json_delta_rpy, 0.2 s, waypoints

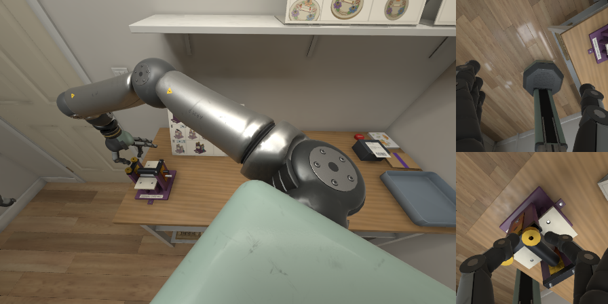R 696 -162 180, 0 -3 -100, -8 -100 3, 33, tips 0 -26 145, 23 102 129, 0 24 146, -23 102 129. L 594 193 373, 0 0 -100, 0 -100 0, 126, tips 0 76 145, 23 -74 147, 0 -74 147, -23 -74 147. Base. Head -54 48. Camera 103 -63 703, 39 -54 -75, -81 -59 0

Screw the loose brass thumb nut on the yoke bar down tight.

{"right": {"position": {"x": 0.2, "y": 0.0, "z": 0.2}, "rotation": {"roll": 0.0, "pitch": 0.0, "yaw": -0.3}, "grip": 0.23, "thumb": {"thumb_x": 0.0, "thumb_y": 4.0, "thumb_z": 0.0}, "index": {"index_x": 0.0, "index_y": 0.4, "index_z": 0.3}, "middle": {"middle_x": 0.0, "middle_y": -3.0, "middle_z": 1.0}, "ring": {"ring_x": 0.0, "ring_y": 0.1, "ring_z": -0.3}}, "left": {"position": {"x": 0.1, "y": 0.1, "z": -0.1}}, "base": {"forward": -0.1, "left": 0.0, "turn_left": 0.0}}
